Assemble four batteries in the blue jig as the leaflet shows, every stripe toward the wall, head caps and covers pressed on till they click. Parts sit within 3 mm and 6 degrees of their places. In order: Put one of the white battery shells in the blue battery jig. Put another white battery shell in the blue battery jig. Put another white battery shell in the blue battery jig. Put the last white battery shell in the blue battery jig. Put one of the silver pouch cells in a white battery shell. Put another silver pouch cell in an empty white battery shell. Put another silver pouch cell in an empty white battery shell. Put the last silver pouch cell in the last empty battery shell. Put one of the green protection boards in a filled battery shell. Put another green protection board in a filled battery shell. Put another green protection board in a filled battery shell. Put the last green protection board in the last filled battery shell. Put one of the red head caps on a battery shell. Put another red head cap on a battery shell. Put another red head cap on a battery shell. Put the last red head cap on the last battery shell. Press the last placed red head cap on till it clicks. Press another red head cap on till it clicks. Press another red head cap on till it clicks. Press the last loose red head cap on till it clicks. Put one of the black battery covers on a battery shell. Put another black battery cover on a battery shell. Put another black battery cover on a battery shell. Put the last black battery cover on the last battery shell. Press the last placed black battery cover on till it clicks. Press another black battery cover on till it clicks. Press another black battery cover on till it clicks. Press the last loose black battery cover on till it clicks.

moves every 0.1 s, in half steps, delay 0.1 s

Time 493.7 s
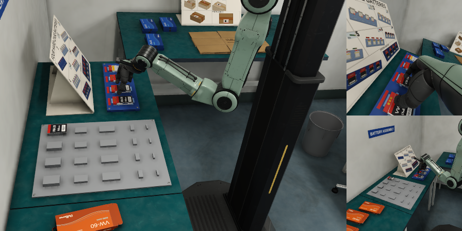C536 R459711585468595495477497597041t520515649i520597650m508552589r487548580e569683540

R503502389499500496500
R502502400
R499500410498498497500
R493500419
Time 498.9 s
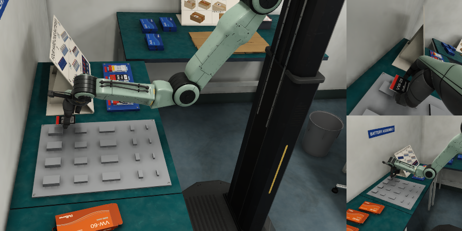C536 R420712524474596494479500598032t520521648i519590649m508553580r487549572e525667522

R599496532500500500500
R597500531
R587502531500500500500
R576502534
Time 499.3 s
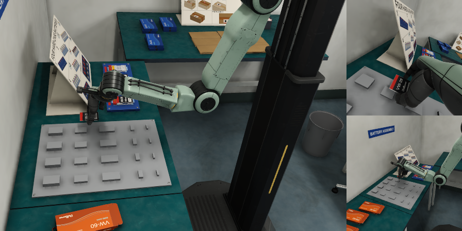C536 R443710531473596494478500598032t520521648i519590649m508553580r487549572e549679530

R563502536500500500500
R553502538
R543502543501500502500
R535502549
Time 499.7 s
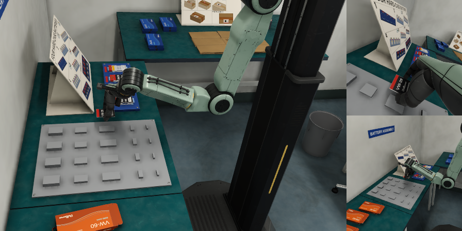C536 R454711539472596494478500598032t520521648i519590649m508553580r487549572e559681534

R529502553
R519500558500500500500
R511500566
R505500575501500502500
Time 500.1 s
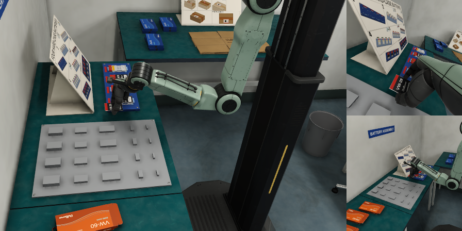C536 R459711551472596493478500598032t520521648i519590649m508553580r487549572e567683537

R501500586
R495500595500500503500
R491500603501500504500
R490500606
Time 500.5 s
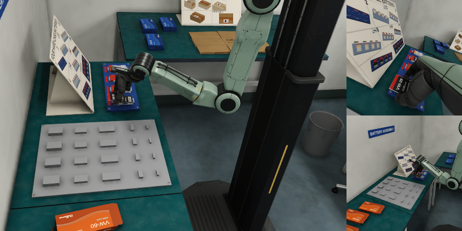C536 R459711571470595492477501597032t520521648i519590649m508553580r487549572e569683539

R490498606
R490498606502502503500
R490500606501502504500
R490500606
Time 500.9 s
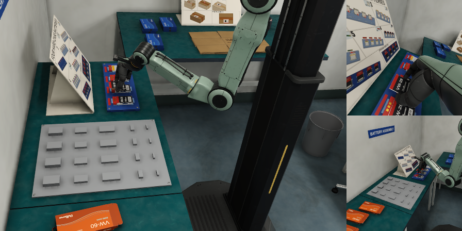C536 R457711594469595492478500597032t520521648i519590649m508553580r487549572e564682542

R490498606502500503500
R490498606
R491500607
R490500606501500502500
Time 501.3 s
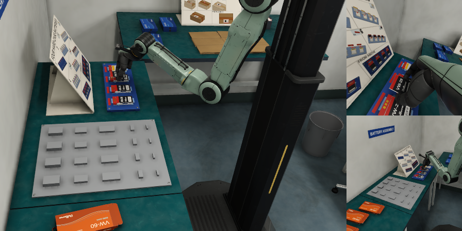C536 R454711617467594492477500597032t520521648i519590649m508553580r487549572e557680550

R491502603
R491504600501502502500
R492510587
R493518569502500503500
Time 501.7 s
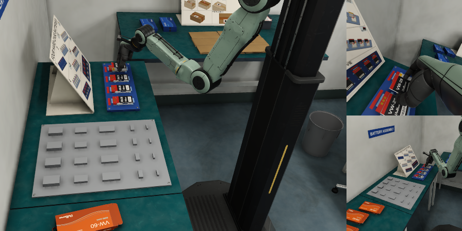C536 R452712640467594492477500597032t520521648i519590649m508553580r487549572e549677561

R496522545
R496522525
R497516510
hold
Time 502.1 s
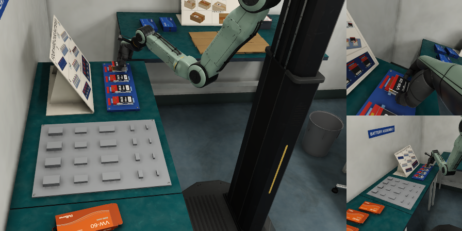C536 R452717649466594492477500597032t520521648i519590649m508553580r487549572e546674567

hold
hold
hold
R500506500500502500500
R497510500502502499500
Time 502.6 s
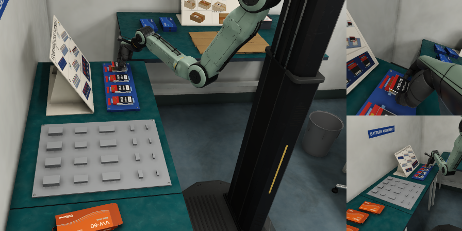C536 R451717649465594493477499597032t520521648i519590649m508553580r487549572e546674567

R497512500
R500510500
R500508500
R500506500
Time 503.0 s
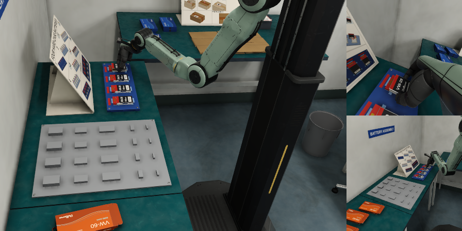C536 R451719649466594494478499598032t520521648i519590649m508553580r487549572e545674567

R501502502
R503502500
R503502500502500499500
Rt500504500i501496500r500501499
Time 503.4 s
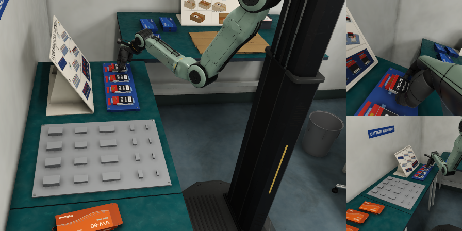C536 R451720649466594494478499598031t520521648i519590649m508553580r487549572e545674567

Rt499501500i500499500r500500499
R502502499t499500500i500501500r500499500
Rt499499500r500499501
Rt499498500
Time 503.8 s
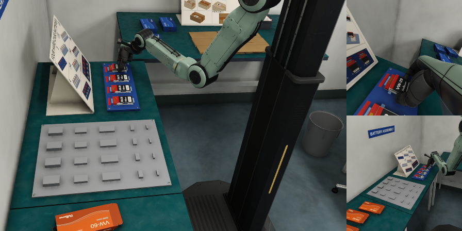C536 R452720649466594494478498598033t520521648i519592650m508553580r487549572e546674566

Ri500501500
Rt499495500i500503500
Rt499492500i500506500m500500503r500500502
Rt499491500m500500506r500500505
Rt498492500m500500507r500499506
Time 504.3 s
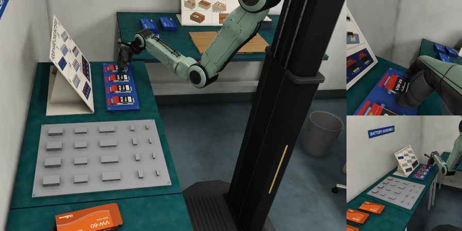C536 R452720649466594494478498598041t520515648i519597650m508552583r487549574e546674566

Rm500500505
Rt498496500m500500503r500500503
hold
R500502500m500500501
Rt499499500
hold
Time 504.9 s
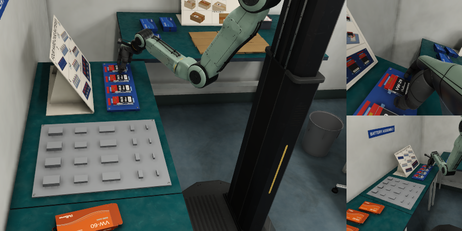C536 R452720649466594494478498598045t520512648i519598650m508552589r487549580e546674566

hold
R500490500t499500500
R500478500499500498500
R499472498499502498500t500502500
R499474498497502500500
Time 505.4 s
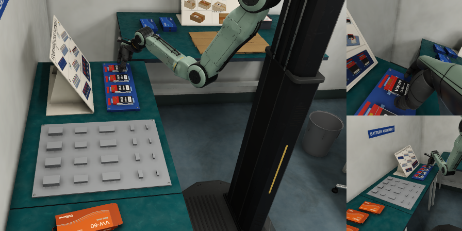C536 R452717649467594493478499598045t519511648i519598650m508552589r487549580e545674567

hold
Rt500501500
R500500500
hold
hold
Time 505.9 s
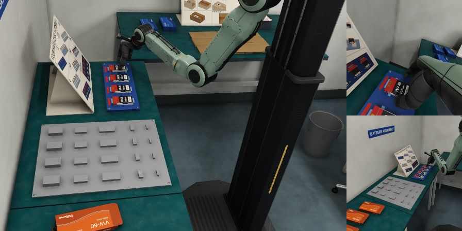C536 R452715649467594493479500598043t519513648i519598650m508552589r487549580e545674567

hold
Rt506503501i500504500m500500502
Rt535520499i502519498m499499518r500499508
Rt560548485i506544489m497534554r498510540
Rt559573463i511557477m497597552r494560563
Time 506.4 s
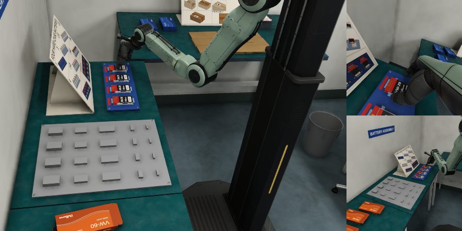C536 R452715649467594493479500598038t541523650i520610649m508551601r487547585e545674567

Rt525583447i511550471m499621516r491612536
Rt490567453i509529478m501591483r493612495
Rt481537474r497567473
Rt491511492i501499501m500507494
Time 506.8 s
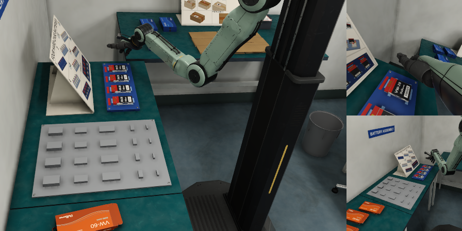C536 R452715649467594493479500598036t580616593i533669619m506674632r478662628e545674567

Rt497492508i493473523m499474515r500494504
Rt492475516i489434535m499418517r503442526
Rt478459515i491404526m501386478r507392502
Rt464449501i497417508m503410446r508394456
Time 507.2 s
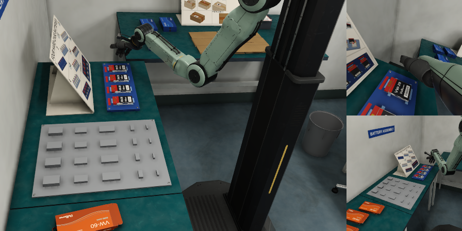C536 R452715649467594493479500598000t568606604i524625649m505618650r479635641e545674567

Rt466457494i501453497m502459447r506438442
Rt478474492m501492475r502483462
Rt488487494i500495498m501499492
Rt494497496r500500493
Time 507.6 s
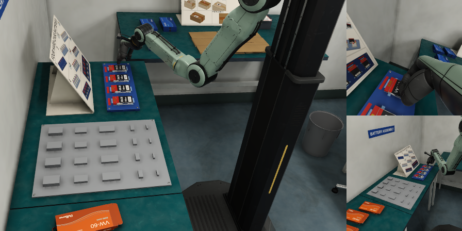C536 R452715649467594493479500598000t533555602i523563650m507552592r486548586e545674567

R500502500t498500497m500500498r500501494
R500504500t499501497
R500506500i500501501
R500508500
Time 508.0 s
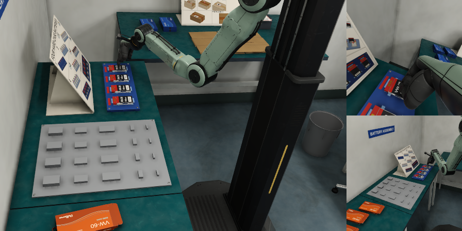C536 R452715649467594493479500598000t529551599i523557649m508552590r486549580e545674567

R500510500t499502498i500501500
R500510500
R502508499t499500500i500499500
R502508499i500498500
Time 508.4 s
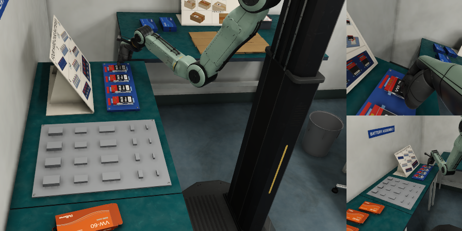C536 R452717649467594493479500598000t528553596i523558649m508552590r486549580e545674567

R501508502i500499500
R503506500
R506506501i500501500
R506506501i500502501
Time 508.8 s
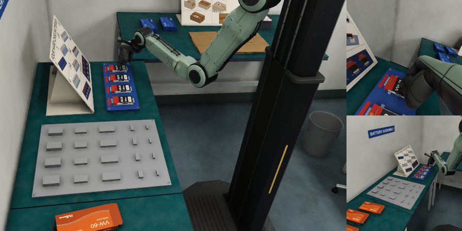C536 R452718649467594493479500598000t527553597i523556649m508552590r486549580e545674567

R506510501
R506516501i499503501
R506522501
R506526498i499505501
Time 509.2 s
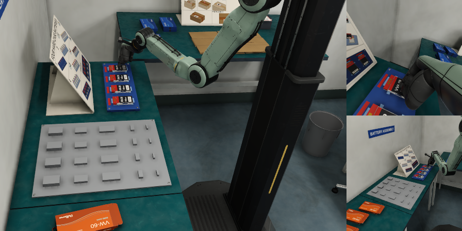C536 R452719649466594493479499598000t527552597i524555648m508552590r486549580e546674567

R505528496
hold
R506526498
hold
Ri498506502
R506516498
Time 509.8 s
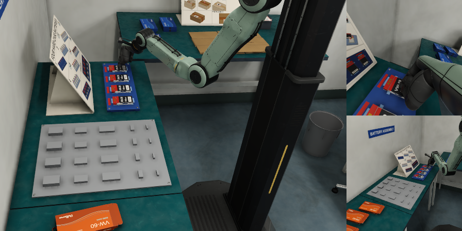C536 R452719649465594493479499598000t527551597i524553647m508552590r486549580e546674567

R506500495i498507502
R507490493i498509503
R505486484
R506486461i499502501
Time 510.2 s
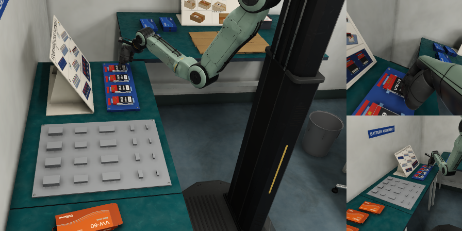C536 R453718649467594493479500598000t527552597i523558649m508552590r486549580e546675566

R509492434i500498499
R511498420i501496499
R510504419
R509506434
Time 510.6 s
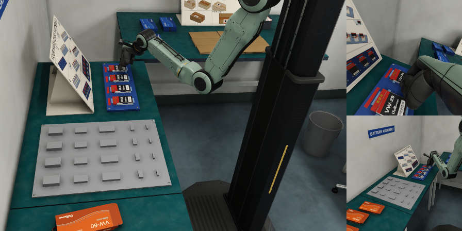C536 R456716634467594493479500598000t527553597i523559649m508552590r486549580e553679556

R506510456
R504512478
R504510492
R504508499
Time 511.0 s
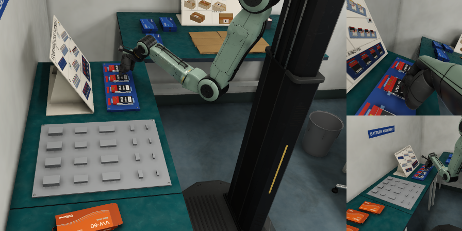C536 R457718626467594493479500598000t527553597i523558649m508552590r486549580e556680553

R507508500
R507512500
R506518501i499500500
R506522501
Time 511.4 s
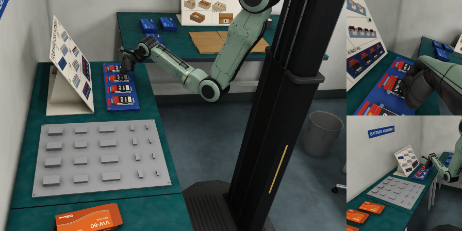C536 R458719626466594493479499598000t527553597i524557649m508552590r486549580e557680552

R506528498
R508530497i499503501
hold
R506528495
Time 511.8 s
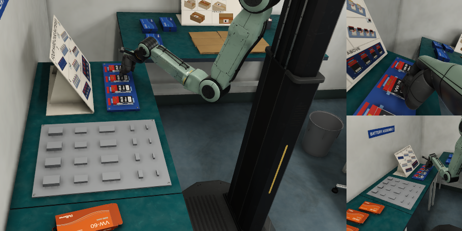C536 R457719626465593494479499598000t527553597i524555648m508552590r486549580e557680552

Ri499505501
hold
R506518495i499506502
R508502497i499505502
R507492493i498506502
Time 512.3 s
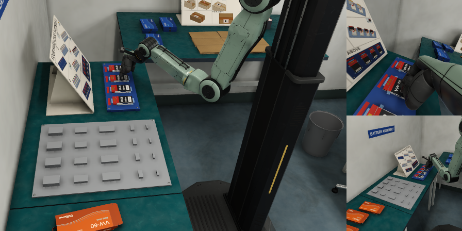C536 R458719626465594493479499598000t527552597i524556648m508552590r486549580e557680552

R505486484
R506486461i499501500
R509492434i500497499
R511498420
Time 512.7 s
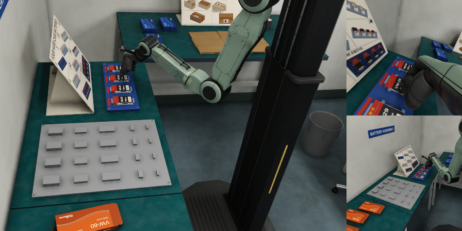C536 R459717622467594493479500598000t527553597i523561650m508552590r486549580e559681550

R511502420i500499500
R509508434
R506512456
R504512478
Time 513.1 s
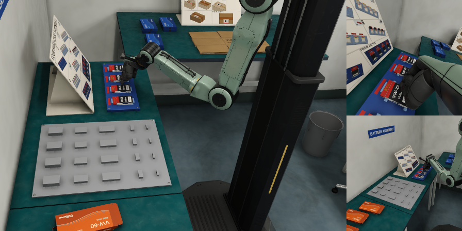C536 R462717605467594493479500598000t527553597i523557649m508552590r486549580e567682543

R503510490
R503508498
R507508500
R508512501
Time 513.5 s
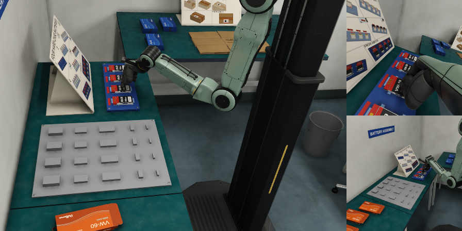C536 R462718602467594493479500598000t527553597i523557649m508552590r486549580e568683542

R506518501
R504522499
R506528498i500501500
R505530496
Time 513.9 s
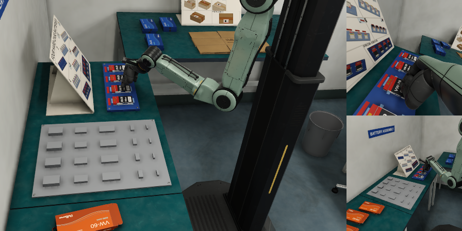C536 R463719603466594493479499598000t527553597i524556648m508552590r486549580e569683542

Ri499503501
Ri499504502
hold
hold
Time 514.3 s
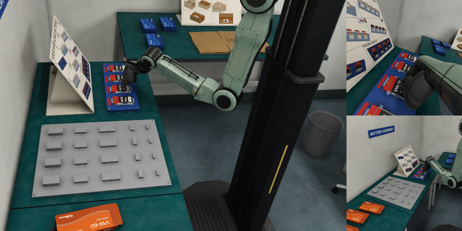C536 R463719603465593494479499598000t527553597i524554648m508552590r486549580e569683542

R505510496i499505501
R506496495
R505488489i499505501
R504484475
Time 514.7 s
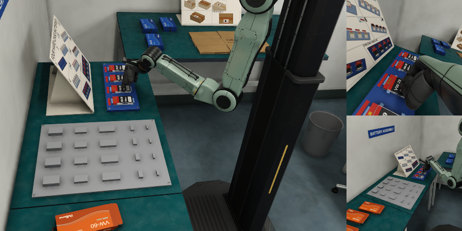C536 R463719602467594493479500598000t527552597i523557649m508552590r486549580e570683542

R508488447i499503501
R510496426500502500500i500502501
R511502420i500501500
R510504426i500499500
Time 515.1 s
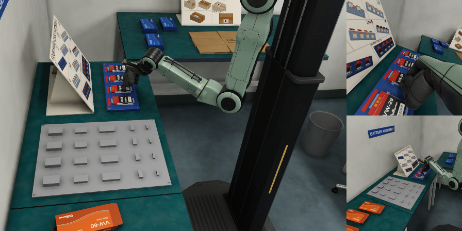C536 R465716590467594494480500598000t527553597i523559649m508552590r486549580e576683539

R507508445
R505514466i500499500
R504512485
R503508498
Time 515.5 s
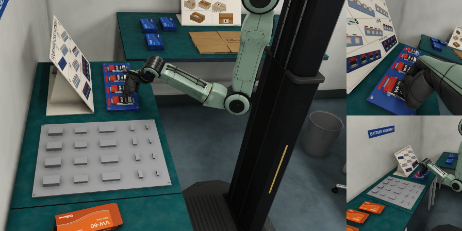C536 R467718579467594494480500598000t527553597i523558649m508552590r486549580e579683538

R506508501
R508510501
R508514501i500501500
R506520501
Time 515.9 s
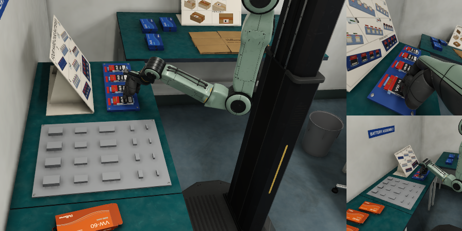C536 R468718579466594493480500598000t527553597i523557649m508552590r486549580e580683538

R506526501
R506528498i499503501
R506528498
hold
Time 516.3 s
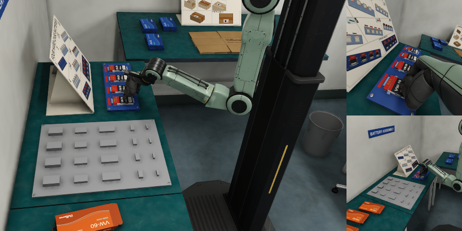C536 R468719580465593494480499598000t527552597i524555648m508552590r486549580e581683538

Ri499504501
hold
R506524498
R506510498i499505502
R506494498i498505502
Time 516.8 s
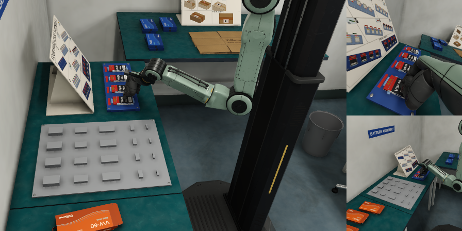C536 R468719580465594494479499598000t527552597i524555648m508552590r486549580e581683538

R506480498i498506502
R503468498
R508458487i500499500
R515456477i501497499
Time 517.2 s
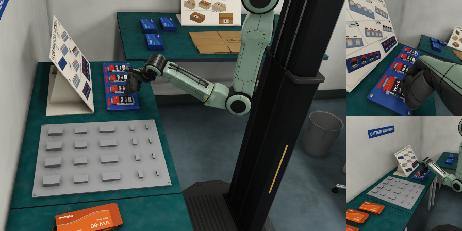C536 R469714579467594493480500598000t527553597i522561650m508552590r486549580e580683538

R525460462
R532464449
R538470443
R536478444
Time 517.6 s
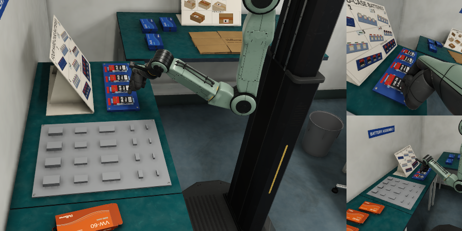C536 R475705570467594494480500598000t527553597i523558649m508552590r486549580e584683538

R527484456
R519490472
R509496486
hold
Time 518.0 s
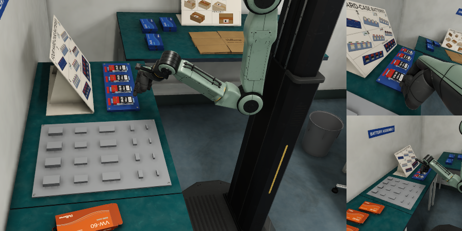C536 R481702561467594494480500598000t527553597i523558649m508552590r486549580e589682539

hold
hold
Rt500501502i499503501
Rt499499518i497520505
Rt496480543i496542504
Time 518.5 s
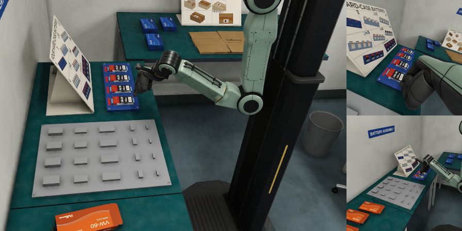C536 R481702561467594493480500598000t527553598i523560650m508552590r486549580e589682539

Rt493447548i497553500
Rt494441532i499547495
Rt497456509
Rt499479498
